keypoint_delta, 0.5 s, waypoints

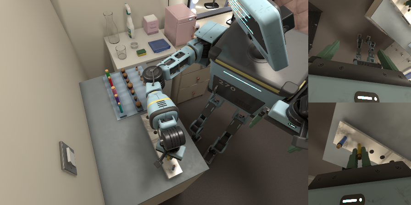R 58 735 221, 0 100 0, -91 0 41, 12. L 361 475 203, 0 100 0, -73 0 69, 110. Base. Camera 818, -1 82 58, 100 1 0

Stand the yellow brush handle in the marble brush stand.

R500500500516500493483500507 L500500500 B500500500
